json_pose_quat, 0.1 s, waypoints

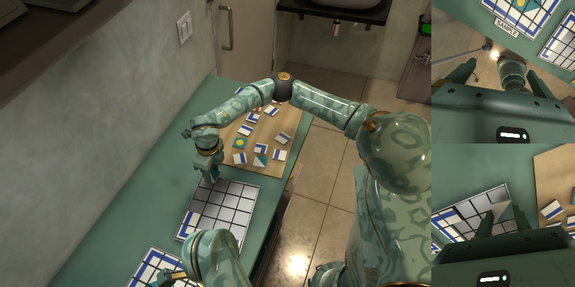R 588 -173 913, 0 0 -100, -28 -96 0, 43. L 477 250 1087, 1 0 -100, 1 -100 0, 110. Base. Camera 391 454 1801, 17 -64 -75, -98 -18 -8
{"right": {"position": [0.588, -0.173, 0.913], "rotation": [0.001, 0.990, -0.140, 0.000], "gripper": 0.043}, "left": {"position": [0.477, 0.250, 1.087], "rotation": [0.000, 1.000, 0.005, 0.005], "gripper": 0.110}, "base": [0.000, 0.000, 0.000]}

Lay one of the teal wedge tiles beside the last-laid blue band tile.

{"right": {"position": [0.587, -0.143, 0.913], "rotation": [-0.003, 0.989, -0.147, 0.000], "gripper": 0.039}, "left": {"rotation": [0.000, 1.000, 0.001, 0.000]}, "base": [0.000, 0.001, 0.001]}
